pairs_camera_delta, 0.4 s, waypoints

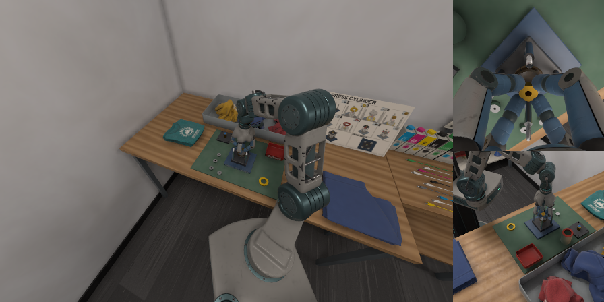R 84 -14 820, 0 65 76, -37 71 -60, 20, tips 0 -20 157, 19 0 157, 0 19 158, -19 0 157. Base. Camera 733, 0 -65 -76

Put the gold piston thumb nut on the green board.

position x=+0 y=-19 z=-22 rotation rx=+0.1 ry=+18.9 rz=+22.3 grip=-14 thumb thumb_x=+0 thumb_y=+10 thumb_z=-5 index index_x=-17 index_y=+0 index_z=-9 middle middle_x=+0 middle_y=-17 middle_z=-9 ring ring_x=+16 ring_y=+0 ring_z=-9 | base forward=+0 left=+0 turn_left=+0.0
